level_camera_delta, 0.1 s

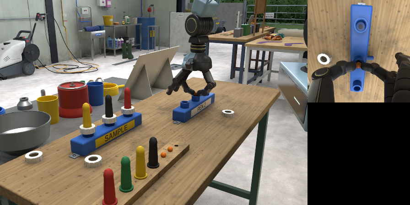R 173 354 1173, 0 100 0, -85 0 53, 11, tips 0 -19 158, 30 108 169, 0 15 160, -30 108 169. Base. Camera 425, 0 31 95, 100 0 0

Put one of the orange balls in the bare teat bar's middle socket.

R500499500500500500489t500502499i500500500m500498499r500500500 B500500500
